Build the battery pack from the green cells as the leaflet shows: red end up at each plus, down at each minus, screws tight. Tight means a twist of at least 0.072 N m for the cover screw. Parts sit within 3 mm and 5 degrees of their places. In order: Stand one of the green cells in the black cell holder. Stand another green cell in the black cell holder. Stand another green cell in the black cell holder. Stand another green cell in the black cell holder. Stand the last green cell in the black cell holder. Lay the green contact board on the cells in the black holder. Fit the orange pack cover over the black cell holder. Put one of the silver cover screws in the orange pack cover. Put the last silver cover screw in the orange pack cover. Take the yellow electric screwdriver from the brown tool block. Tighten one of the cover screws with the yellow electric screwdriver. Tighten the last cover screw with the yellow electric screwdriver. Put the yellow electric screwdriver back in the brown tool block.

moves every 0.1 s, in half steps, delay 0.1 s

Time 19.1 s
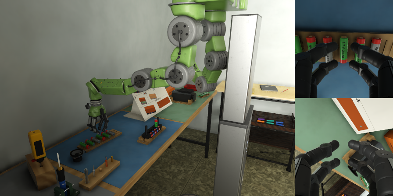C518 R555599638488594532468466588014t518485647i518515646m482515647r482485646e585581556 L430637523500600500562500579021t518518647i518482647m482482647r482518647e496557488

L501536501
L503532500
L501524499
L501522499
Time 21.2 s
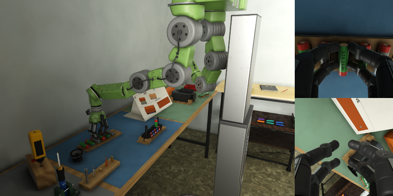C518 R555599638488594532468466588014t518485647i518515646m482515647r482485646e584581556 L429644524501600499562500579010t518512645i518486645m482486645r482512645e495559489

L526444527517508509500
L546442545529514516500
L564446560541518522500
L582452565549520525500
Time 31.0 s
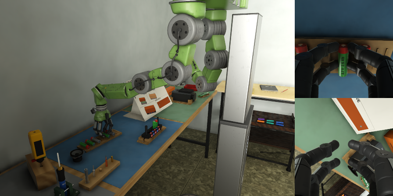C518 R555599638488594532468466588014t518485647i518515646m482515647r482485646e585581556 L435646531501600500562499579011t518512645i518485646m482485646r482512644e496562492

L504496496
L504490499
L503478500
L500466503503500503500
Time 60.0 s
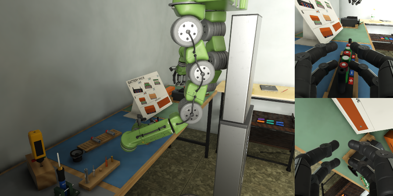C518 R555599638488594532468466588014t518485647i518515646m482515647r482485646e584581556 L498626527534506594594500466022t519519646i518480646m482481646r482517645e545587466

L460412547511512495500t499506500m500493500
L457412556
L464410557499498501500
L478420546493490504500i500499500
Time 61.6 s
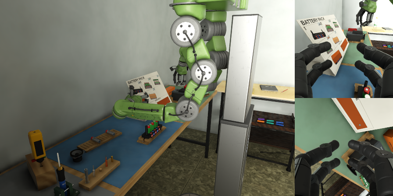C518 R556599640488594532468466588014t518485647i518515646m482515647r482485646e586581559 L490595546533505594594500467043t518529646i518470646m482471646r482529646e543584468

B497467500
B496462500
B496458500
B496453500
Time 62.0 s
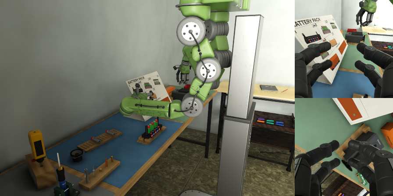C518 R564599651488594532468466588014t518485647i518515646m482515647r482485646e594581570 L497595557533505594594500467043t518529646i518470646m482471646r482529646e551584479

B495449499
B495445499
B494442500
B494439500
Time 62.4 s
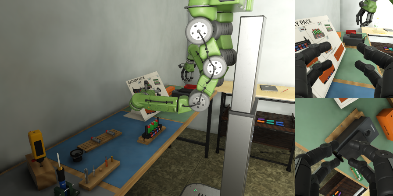C518 R574599665488594532468466588014t518485647i518515646m482515647r482485646e606581587 L507595572533505594594500466043t518529646i518470646m482471646r482529646e562584496

B494437500
B494434500
B494432500
B494431500
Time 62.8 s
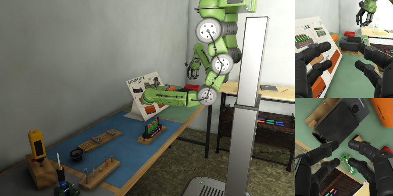C518 R591599689488594532468466588014t518485647i518515646m482515647r482485646e621581608 L524595595533505594594500467043t518529646i518470646m482471646r482529646e577584517

B494431499
B493430500
B493429500
B493430500
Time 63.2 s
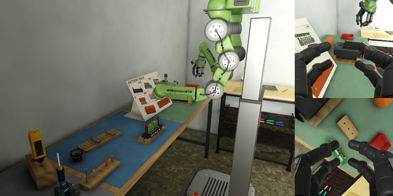C518 R608599713488594532468466588014t518485647i518515646m482515647r482485646e637581632 L541595619534505594594500466043t518529646i518470646m482471646r482529646e594584540

B493432499
B494433499
B494435500
B494437500
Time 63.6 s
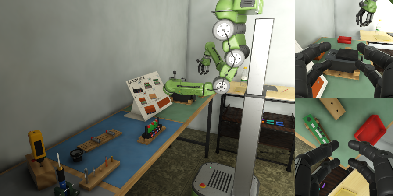C518 R623599734488594532468466588014t518485647i518515646m482515647r482485646e654581655 L556595640534505594594500466043t518529646i518470646m482471646r482529646e610584564

B494440500
B495444500
B495447500
B496451500
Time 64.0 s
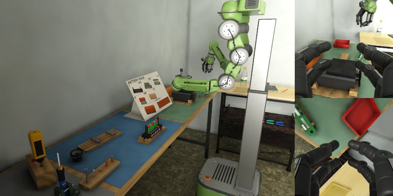C518 R639599757488594532468466588014t518485647i518515646m482515647r482485646e668581675 L572595663534505594594500466043t518529646i518470646m482471646r482529646e625584584

B496455500
B496461500
B496465499
B497470499
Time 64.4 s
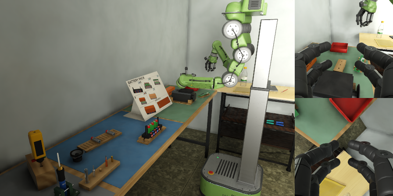C518 R650599772488594532468466588014t518485647i518515646m482515647r482485646e679581691 L583595679534505594594500466043t518529646i518470646m482471646r482529646e636584600

B498475500
B499481501
B499487500
B499492500
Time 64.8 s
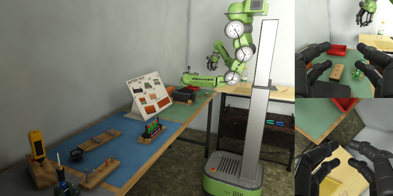C518 R657599781488594532468466588014t518485647i518515646m482515647r482485646e685581699 L589595688534505594594500466043t518529646i518470646m482471646r482529646e642584608

hold
hold
hold
hold
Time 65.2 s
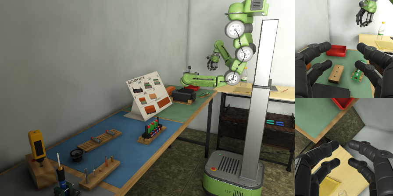C518 R657599783488594532468466588014t518485647i518515646m482515647r482485646e687581701 L590595689534505594594500466043t518529646i518470646m482471646r482529646e643584610

hold
hold
L510502507498506507500
L518508516498514518500
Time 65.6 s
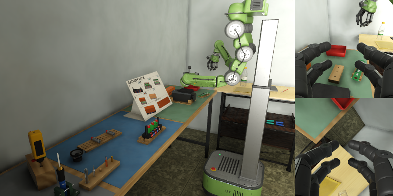C518 R657599782488594532468466588014t518485647i518515646m482515647r482485646e687581701 L590595689534505594594500466043t518529646i518470646m482471646r482529646e643584610

L529514530499524531500
L536518540498534541500
L540520545502540548500
L537520542505544551500
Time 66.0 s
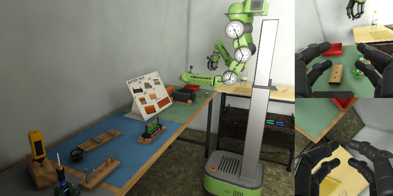C518 R657599782488594532468466588014t518485647i518515646m482515647r482485646e687581701 L596598694546514588586517452043t518529646i518470646m482471646r482529646e638584611

L533520537508544551500
L531518534512546550500
L526518530513546548500
L524518527516546548500
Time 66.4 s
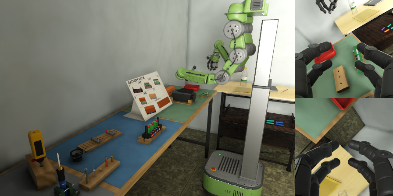C518 R657599783488594532468466588014t518485647i518515646m482515647r482485646e687581701 L602603702562528574560543433043t518529646i518470646m482471646r482529646e629584617

L521518524518546547500
L519518523519546546500
L518516522520546544500
L519516520520548544500
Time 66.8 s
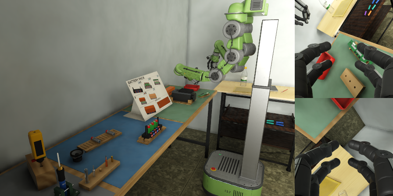C518 R657599782488594532468466588014t518485647i518515646m482515647r482485646e687581701 L608608708572545553512567427043t518529646i518470646m482471646r482529646e622582625

L518518519520548544500
L518520519520548544500
L518520519522548543500
L518520519522550543500
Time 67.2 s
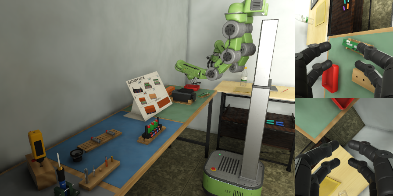C518 R657599783488594532468466588014t518485647i518515646m482515647r482485646e687581701 L611612712571560536466574442043t518529646i518470646m482471646r482529646e619581632

L520520517519550543500
L521522516518550541500
L521524516518552541500
L521524516516552540500
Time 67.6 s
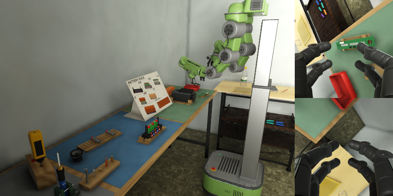C518 R657599783488594532468466588014t518485647i518515646m482515647r482485646e687581701 L615617715561576522429565471043t518529646i518470646m482471646r482529646e620580639

L522526517516552540500
L524528519513554540500
L528532520511556540500
L529530522511556540500
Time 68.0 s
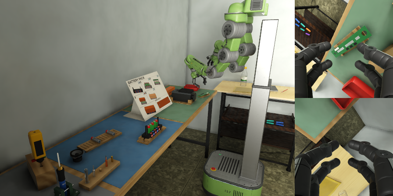C518 R657599783488594532468466588014t518485647i518515646m482515647r482485646e687581701 L619624719543590510410543509043t518529646i518470646m482471646r482529646e624580643

L529534522508556540500
L531534520506556538500
L532534522504554535500
L531534520502550534500
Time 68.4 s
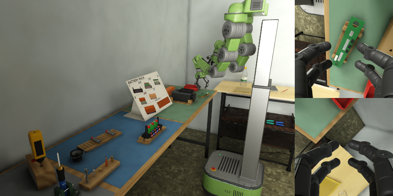C518 R657599783488594532468466588014t518485647i518515646m482515647r482485646e687581701 L624631724520598503413516547043t518529646i518470646m482471646r482529646e630580648

L524528516501538527500
L517518509500526517500
L508508503500514508500
hold
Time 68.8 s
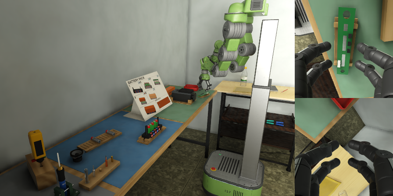C518 R658599783488594532468466588014t518485647i518515646m482515647r482485646e687581701 L629637728501600499428501570043t518529646i518470646m482471646r482529646e635580651

hold
hold
hold
L501510499
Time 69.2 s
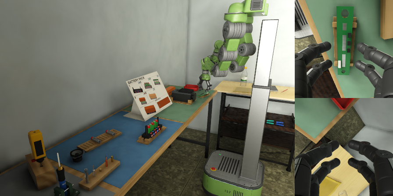C518 R657599783488594532468466588014t518485647i518515646m482515647r482485646e687581701 L629637728500600500430500571043t518529646i518470646m482471646r482529646e636580651

L503524500501498499500
L503536500
L500538500
L501532499
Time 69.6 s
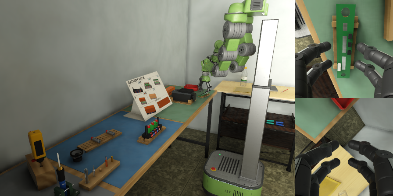C518 R657599783488594532468466588014t518485647i518515646m482515647r482485646e687581701 L629642728500600500429500571043t518529646i518470646m482471646r482529646e635580651

L501522499t500498500i500502500m500502500r500498500
L501512499501500501500t500496500i500504500m500504500r500496500
L500504497t500496500i500504500
Lt500496500i500504500m500504500r500496500
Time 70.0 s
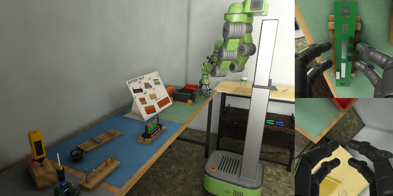C518 R657599783488594532468466588014t518485647i518515646m482515647r482485646e687581701 L629647728500600500429500571040t518527646i518472646m482472646r482527646e635580651

Lt500496500i500504500m500504500r500496500
Lt500496500i500504500m500504500
Lt500496500i500504500m500504500r500496500
Lt500501500i500499500m500499500
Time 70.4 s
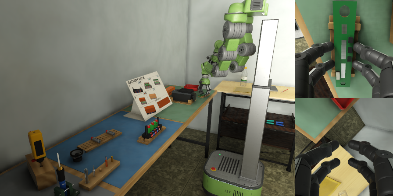C518 R657599783488594532468466588014t518485647i518515646m482515647r482485646e687581701 L629647728500600500429500571030t518523646i518476646m482476646r482523646e636580651

Lt500497499i500505499m500504499r500496499
Lt500491497i500513496m500513496r500489496
Lt500486495i500521493m500521493r500481493
Lt500486495i500521492m500521492r500480492
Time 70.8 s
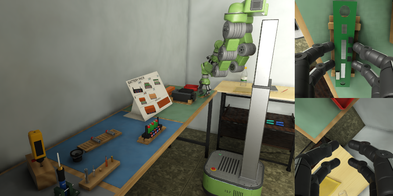C518 R657599783488594532468466588014t518485647i518515646m482515647r482485646e687581701 L629647728500600500429500571028t518521646i518477646m482477646r482522646e636580651

hold
L501496499
L501488499t500486495r500480493
L501474499m500519493
L500450497
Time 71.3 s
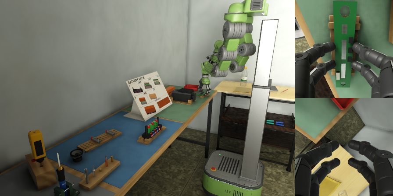C518 R657599783488594532468466588014t518485647i518515646m482515647r482485646e687581701 L629646728500600500430500571027t518521646i518479646m482479646r482521646e636580651

L500426497501498499500
L503400500504498499500
L504382499503498500500
L501370499
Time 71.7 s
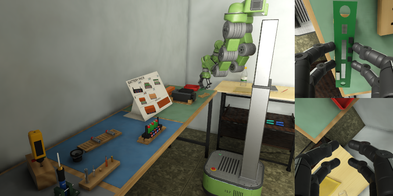C518 R657599783488594532468466588014t518485647i518515646m482515647r482485646e687581701 L630630729500600503429498570027t518521646i518479646m482479646r482521646e636579651

L501370499497500500500
L499388499
L497406500497502500500
L497432497496502501500
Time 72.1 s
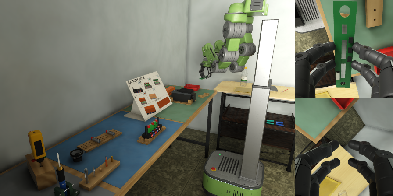C518 R657599783488594532468466588014t518485647i518515646m482515647r482485646e687581701 L630608728500600502429499570027t518521646i518479646m482479646r482521646e635573655

L499454496
L500476494
hold
hold
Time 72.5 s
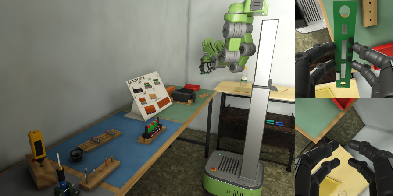C518 R657599783488594532468466588014t518485647i518515646m482515647r482485646e687581701 L629597728500600501429499571027t518521646i518479646m482479646r482521646e635563656

hold
L501498499
B504502500
B514505500
B526510500
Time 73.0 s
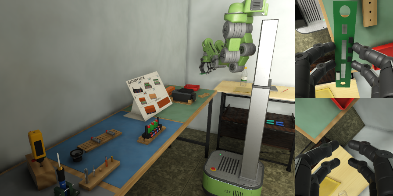C518 R657599783488594532468466588014t518485647i518515646m482515647r482485646e686581701 L629597728499600500429499571027t518521646i518479646m482479646r482521646e635563656

B537514500
B545518501
L487502501500500497500 B552520501
B556522501
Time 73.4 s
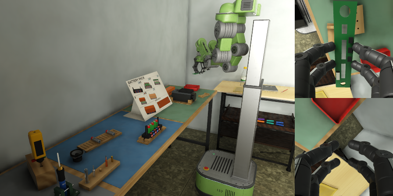C518 R643599785488594532468466588014t518485647i518515646m482515647r482485646e672581703 L615597730499600500429499571027t518521646i518479646m482479646r482521646e620563659

B556522500
B553521500
B548518500
B541515500
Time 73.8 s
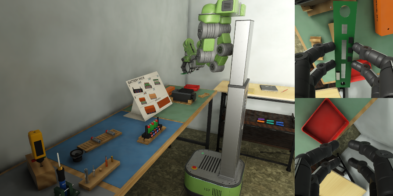C518 R615599789488594532468466588014t518485647i518515646m482515647r482485646e648581707 L587597735501600500429500571027t518521646i518479646m482479646r482521646e596563662

B532512500
B520508500
B509504501
hold
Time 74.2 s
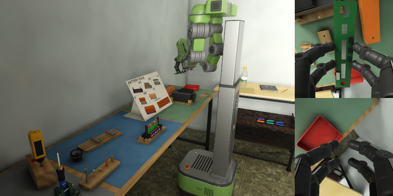C518 R602599791489594532468466588014t518485647i518515646m482515647r482485646e633581709 L574598737501600500429500571027t518521646i518479646m482479646r482521646e582563665

hold
hold
L496500499
hold
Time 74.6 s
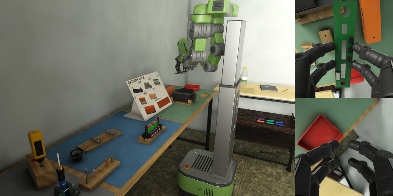C518 R604599790488594532468466588014t518485647i518515646m482515647r482485646e633581709 L576597736500600500429500571027t518521646i518479646m482479646r482521646e581563664

hold
hold
hold
hold
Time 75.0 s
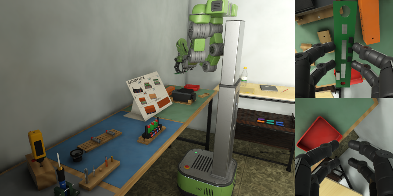C518 R602599791488594532468466588014t518485647i518515646m482515647r482485646e632581709 L574597736500600500429500570027t518521646i518479646m482479646r482521646e581563664

hold
L492494494501490501500
L480488491503480503500
Re500502500 L466478482506462503500e493480479
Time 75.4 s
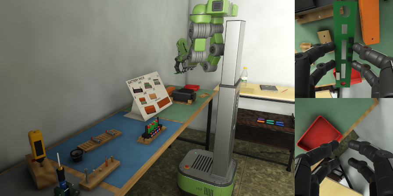C518 R603599791488594532468466588014t518485647i518515646m482515647r482485646e632581709 L574597736500600501426499567027t518521646i518479646m482479646r482521646e581563664

L457470475508448506500
L447464468510440507500
L444464465510436507500
L441464462511434506500
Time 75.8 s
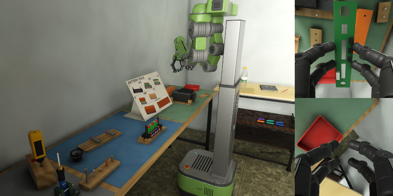C518 R603599791488594532468466588014t518485647i518515646m482515647r482485646e632581709 L564591731495600506407493536027t518521646i518479646m482479646r482521646e579560659

L443466461511434503500
L443466458513434502500
L443466455514434500500
L441468451516434502500
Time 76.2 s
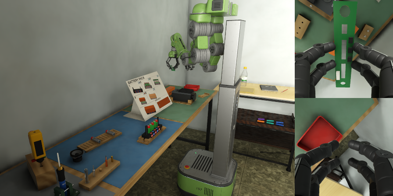C518 R603599791488594532468466588014t518485647i518515646m482515647r482485646e632581709 L552584724489599511401490489027t518521646i518479646m482479646r482521646e577557651

L440468447516436502500
L439468442516436499500
L439468440517436497500
L440470438518436496500e494502465
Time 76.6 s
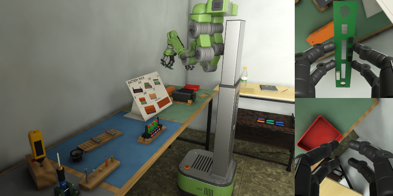C518 R603599791488594532468466588014t518485647i518515646m482515647r482485647e632581709 L539577713483597516417495445027t518521646i518479646m482479646r482521646e576555643

L442472437518436496500e493506470
L442476434518436493500e495506472
L443474433518436493500e496502470
L443476430518436493500e498502472
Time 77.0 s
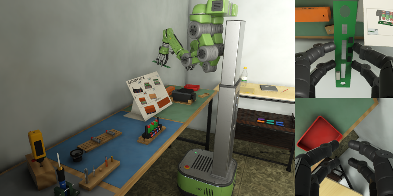C518 R603599791488594532468466588014t518485647i518515646m482515647r482485646e632582710 L527572701479596521450508414027t518521646i518479646m482479646r482521646e575556636

L443478427520436492500e498500475
L445480426520436489500e498500475
L446480424520436489500e496500479
Re500496497 L449484424520438489500e493504482
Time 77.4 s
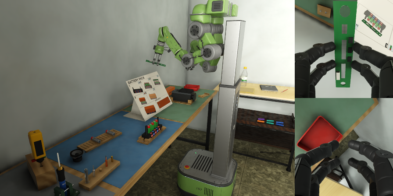C518 R603599791488594532468466588014t518485647i518515646m482515647r482485647e632582710 L515567686476594524494524403027t518521646i518479646m482479646r482521646e574556630

L450486423519438488500e490504484
L452486421520438486500e490498484
L455488419520438486500e490496484
L456492417519438485500e490496484
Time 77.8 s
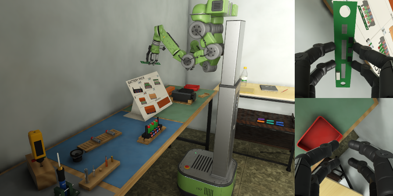C518 R603599791488594532468466588014t518485647i518515646m482515647r482485646e632581709 L505565672474593526533534412027t518521646i518479646m482479646r482521646e573556626

L458494416519438485500e486498486
L459496414520438483500e485496487
L462498412519438482500e485494484
Re501500499 L465500412519438482500e486490483
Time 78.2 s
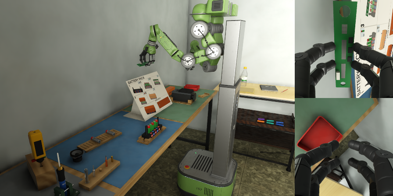C518 R603599791488594532468466588014t518485647i518515646m482515647r482485647e632581709 L495564653473592528575539446027t518521646i518479646m482479646r482521646e570556623

Re500504500 L468502412516438482500e485492481
L472508410516438482500e480498483
Re499504501 L473508409516438482500e482494481
L476512409514436480500e481496477
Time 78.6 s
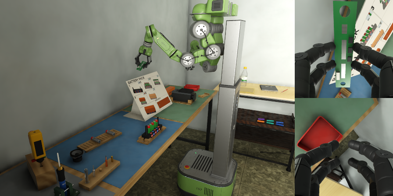C518 R603599790488594532468466588014t518485647i518515646m482515647r482485646e632582709 L488565635473592528594531488027t518521646i518479646m482479646r482521646e566554619

L480514411514436480500
L484518412514438480500
L489520414512438480500e485496476
L492522411512436480500
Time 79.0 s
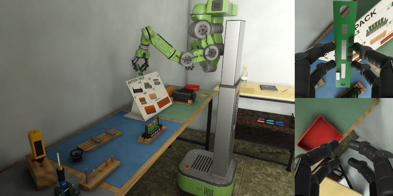C518 R603599791488594532468466588014t518485647i518515646m482515647r482485646e632582710 L484568617475593526593515534027t518521646i518479646m482479646r482521646e563552615

L496528409510436479500
Re501494499 L500532408509436480500
L503534411507438482500
L507536412507436482500
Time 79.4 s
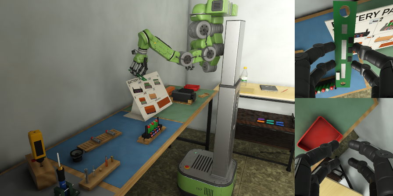C518 R603599790488594532468466588014t518485647i518515646m482515647r482485647e632582710 L483574598478595523569499572027t518521646i518479646m482479646r482521646e560551610

L513540415506436480500e491508476
L517544417506436480500
L520546417503436480500
L524552416502436482500
